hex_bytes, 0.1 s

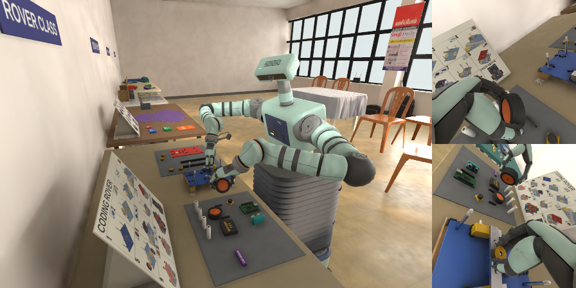R -29 482 973, 0 100 1, -27 1 -96, 17, tips 13 26 104, 20 55 105, 5 56 105. L 19 444 741, -5 94 34, 99 0 14, 50, tips 13 -8 104, 20 -71 105, 6 -70 105. Base. Camera 560, 0 35 94, 100 1 0

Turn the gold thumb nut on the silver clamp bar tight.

800800800800809AA8F7A8008008007FE7F57F380080080080080080080080080091C800800800800800800800800800800800800
